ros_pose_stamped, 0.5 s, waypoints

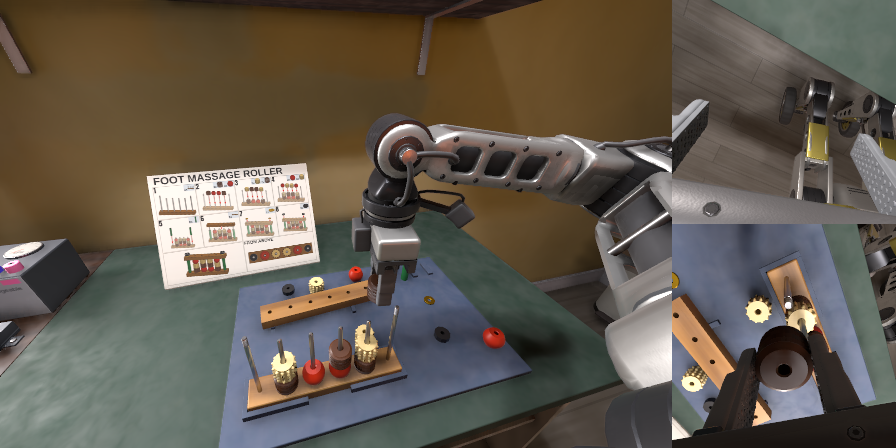R 327 -234 946, 0 0 -100, -91 42 0, 38. L 289 281 1016, 0 0 -100, 0 -100 0, 110. Base. Camera 119 -43 1217, 76 -41 -51, -48 -88 0
right_pose: {position: {x: 0.3271, y: -0.2336, z: 0.9462}, orientation: {x: 0.536, y: -0.844, z: 0.001, w: 0.002}}
right_gripper: {position: 0.0376}
left_pose: {position: {x: 0.2892, y: 0.2805, z: 1.0160}, orientation: {x: -1.000, y: 0.000, z: 0.000, w: 0.000}}
left_gripper: {position: 0.1100}
base: {forward: 0.0000, left: 0.0000, turn_left: 0.000}

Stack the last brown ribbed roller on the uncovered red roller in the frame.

right_pose: {position: {x: 0.3427, y: -0.1184, z: 0.9243}, orientation: {x: 0.536, y: -0.844, z: -0.001, w: 0.000}}
right_gripper: {position: 0.0296}
left_pose: {position: {x: 0.2892, y: 0.2806, z: 1.0161}, orientation: {x: -1.000, y: 0.000, z: 0.000, w: 0.000}}
